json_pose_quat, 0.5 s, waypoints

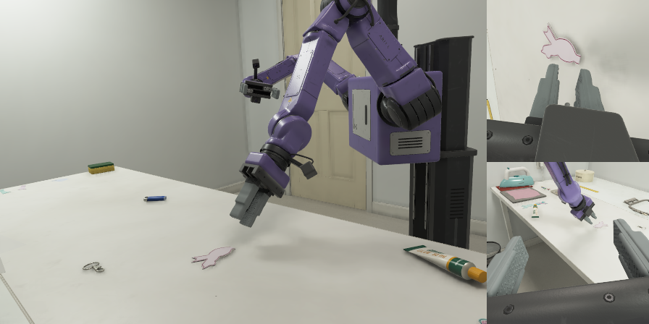R 433 -49 1039, -12 99 -8, 96 14 23, 94. L 492 480 808, 51 47 -72, -53 -48 -70, 22. Camera 452 1173 1055, 4 -98 -20, -100 -3 -7
{"right": {"position": [0.433, -0.049, 1.039], "rotation": [0.452, -0.420, -0.605, -0.504], "gripper": 0.094}, "left": {"position": [0.492, 0.480, 0.808], "rotation": [0.344, -0.847, 0.375, -0.151], "gripper": 0.022}}

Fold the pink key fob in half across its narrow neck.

{"left": {"position": [0.490, 0.502, 0.857], "rotation": [0.199, -0.888, 0.396, -0.120], "gripper": 0.094}}
